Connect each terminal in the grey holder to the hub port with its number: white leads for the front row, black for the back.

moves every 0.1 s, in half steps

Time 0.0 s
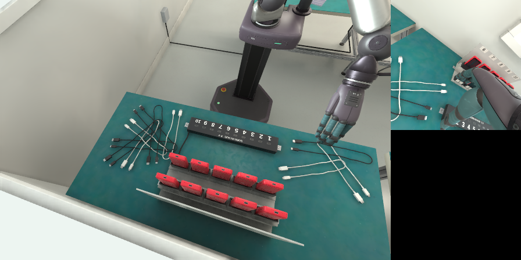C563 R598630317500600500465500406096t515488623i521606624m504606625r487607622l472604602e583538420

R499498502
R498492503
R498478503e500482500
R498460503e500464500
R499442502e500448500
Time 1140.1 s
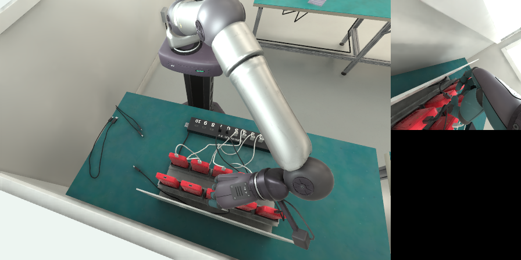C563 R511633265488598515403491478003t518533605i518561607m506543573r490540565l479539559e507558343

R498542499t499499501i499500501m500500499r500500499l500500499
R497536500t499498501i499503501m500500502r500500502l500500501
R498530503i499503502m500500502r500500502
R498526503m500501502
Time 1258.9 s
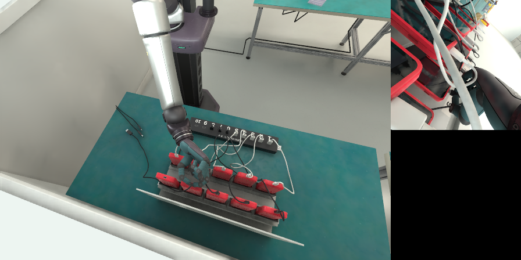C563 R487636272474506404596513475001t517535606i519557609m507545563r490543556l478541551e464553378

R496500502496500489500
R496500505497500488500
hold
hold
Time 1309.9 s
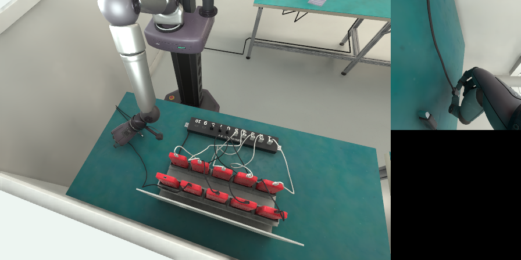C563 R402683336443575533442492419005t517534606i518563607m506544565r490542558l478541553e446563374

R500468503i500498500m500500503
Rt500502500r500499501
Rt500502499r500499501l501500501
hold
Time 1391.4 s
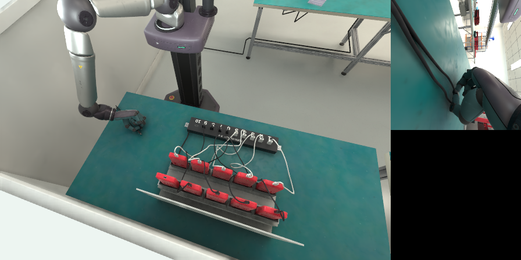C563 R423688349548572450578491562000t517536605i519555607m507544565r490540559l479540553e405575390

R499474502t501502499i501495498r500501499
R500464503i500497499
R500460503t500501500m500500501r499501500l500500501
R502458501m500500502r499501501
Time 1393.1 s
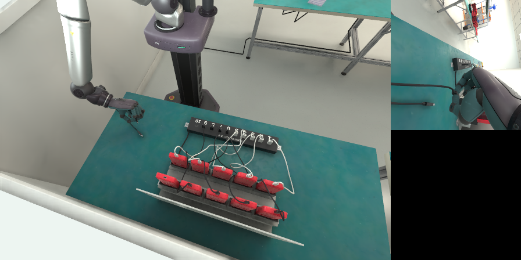C563 R427665346525584451594491534000t517536606i519554608m507545563r490543557l478542552e417548396

R532442467528548509500
R532444464530548507500
R531446461529548504500
R532448459529548501500
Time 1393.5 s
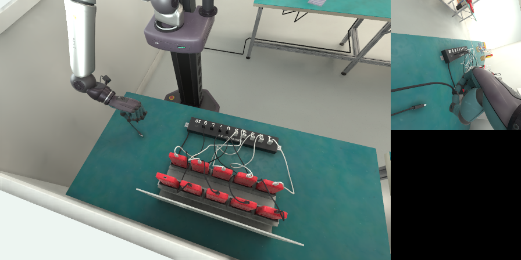C563 R431657341510591461599492508000t517536606i519554608m507545563r490543556l478542551e427539398

R534448458527548500500
R533448455528546499500
R533450452530546497500
R534452450529546494500
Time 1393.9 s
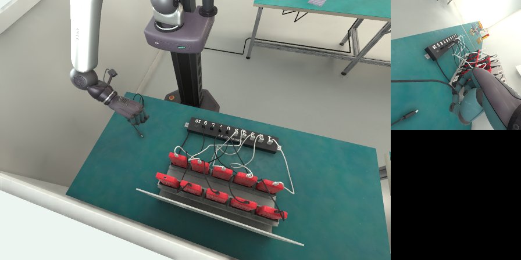C563 R435650335503596473598492483000t517536606i519554608m507545563r490543556l478542551e436534398

R532454449528548493500
R534456450526548492500
R534456448526548489500
R534458448527548487500
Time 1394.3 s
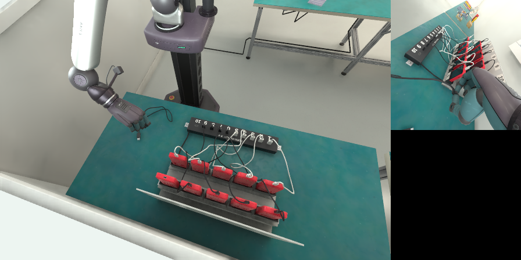C563 R440643327502599487590493458000t517536606i519554608m507545563r490543556l478542551e443533398

R532458447525548486500
R532462447525548483500
R532462447523548482500
R530464445521548481500
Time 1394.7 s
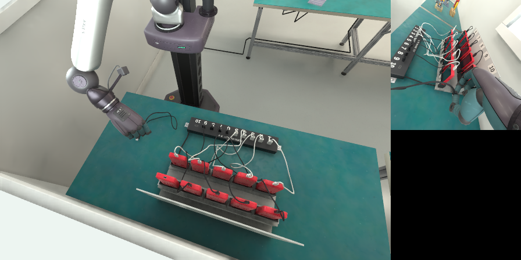C563 R445637319508600499576493436000t517536606i519554608m507545563r490543556l478542551e448533396

R530466445520548480500e517508487
R530468445518548479500
R529470447517548477500
R529472447516548475500
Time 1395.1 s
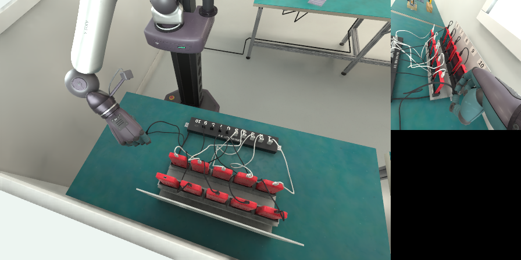C563 R450633311520598506557494418000t517536606i519554608m507545563r490543556l478542551e451534394

R529472447515548473500
R529474447513548472500
R528476449512548474500
R527480450510548473500
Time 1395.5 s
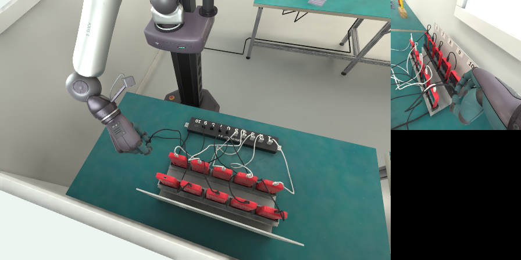C563 R455629303535594507534494406000t517536606i519554608m507545563r490543556l478542551e453535393

R527482450507548473500
R526484452506548472500
R526486452504548471500
R526490455501548471500
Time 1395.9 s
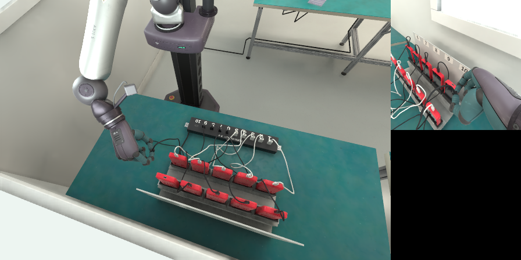C563 R460626295549587500509495401000t517536606i519554608m507545563r490543556l478542551e456536391

R523494455500548470500
R522498459497548470500
R520504460494548471500
R517510463494546471500
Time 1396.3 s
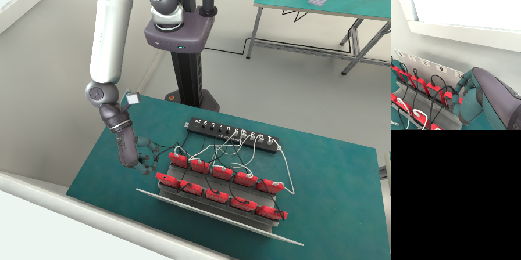C563 R464625287560579486483495402000t517536606i519554608m507545563r490543556l478542551e457537391

R517524463495544474500
R513536465494538478500
R509534474496528485500
hold
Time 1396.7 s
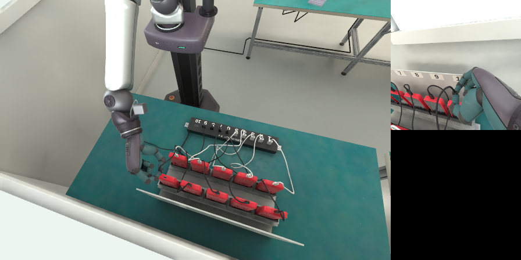C563 R467629280565570471463496407000t517536606i519554608m507545563r490543556l478542551e456540388

R501510496
hold
hold
hold
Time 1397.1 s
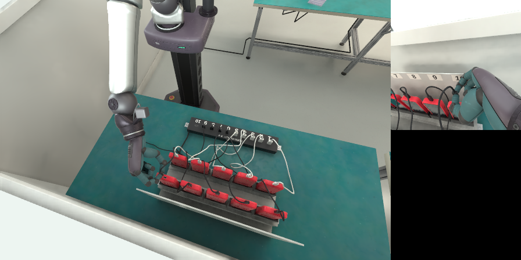C563 R467631280565569468460496409000t517536606i519554608m507545563r490543556l478542551e456541387

hold
R499512502501504488500
R499528502501506478500
R499536502501508478500
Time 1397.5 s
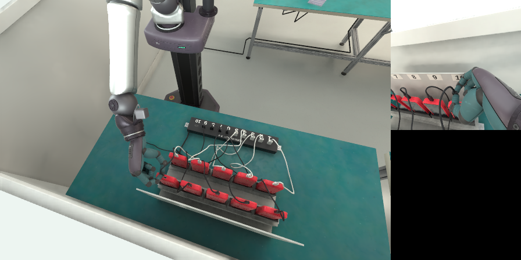C563 R467632279567567468459498409000t517536606i519554608m507545563r490543556l478542551e455542386

R499534502502506484500
R500520503
hold
hold
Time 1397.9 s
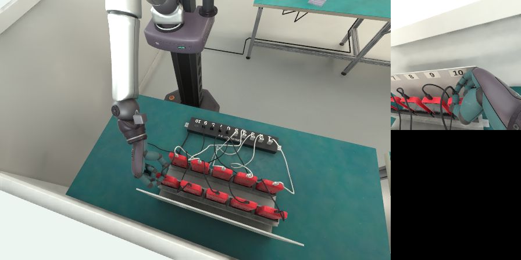C563 R468636279571562467456502410000t517536606i519554608m507545563r490543556l478542551e454544384

R498500503
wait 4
R498498503
hold
hold
R498500503500498500500
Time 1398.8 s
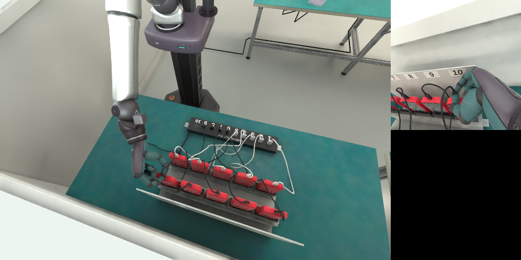C563 R467637279571562467456502410000t517536606i519554608m507545563r490543556l478542551e454545384

R498502503
R499504502
R499506502
R500506503
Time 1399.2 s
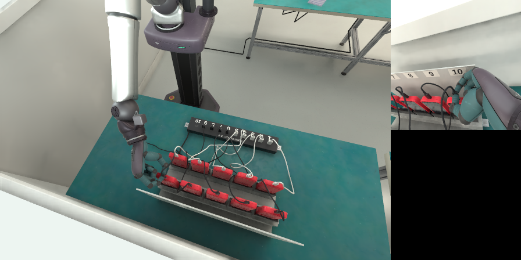C563 R467637279571562467457502410000t517536606i519554608m507545563r490543556l478542551e454545384

R499506504
R499504504
R498504503
hold
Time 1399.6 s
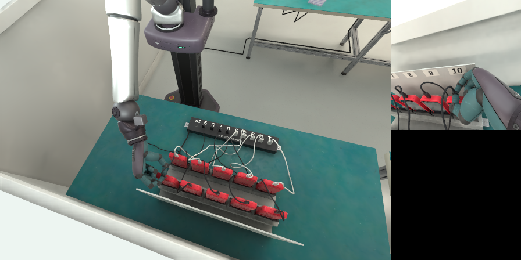C563 R467638279571562467457502410000t517536606i519554608m507545563r490543556l478542551e454546383

hold
hold
R499498502t502512495i502489494
R500494503t503513493i503488492
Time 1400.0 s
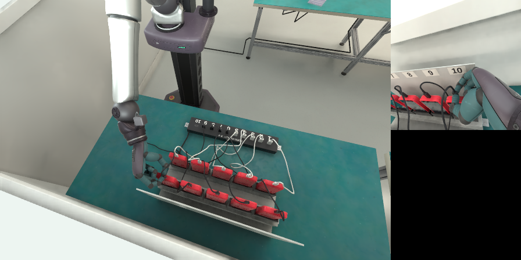C563 R467638279571562467457502410000t518536606i519554608m507545563r490543556l478542551e454546383

R500492503500500497500t503515492i503486491
R500490503t503514492i503487491
R500492503499500494500t502510495i502491494m500500499r499501499l500500499
R499494502498500493500t502508496i502492495
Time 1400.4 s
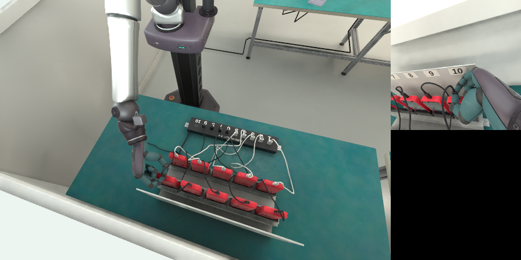C563 R468638279572561467457502410000t518536606i519554608m507545563r490543556l478542551e453545384

R499498502r500500499
R498502503
R498504503
R498504503
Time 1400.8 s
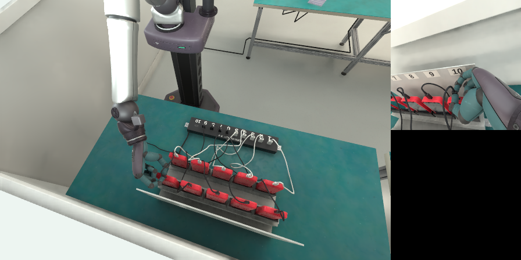C563 R468638279573560467457502410000t519537606i521553608m507545562r490543555l478542550e453546383

R499504502
R499504502
hold
hold
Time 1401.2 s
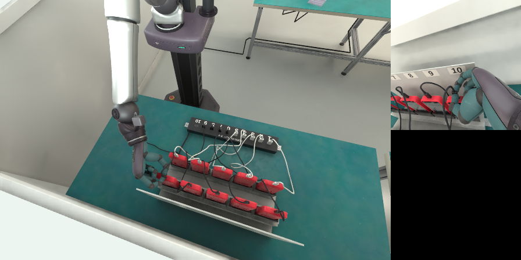C563 R468639279573559467457502410000t519537606i521553608m507545562r490543555l478542550e452547383

hold
R498496503
R498492503
R498488503500500503500
R498488503
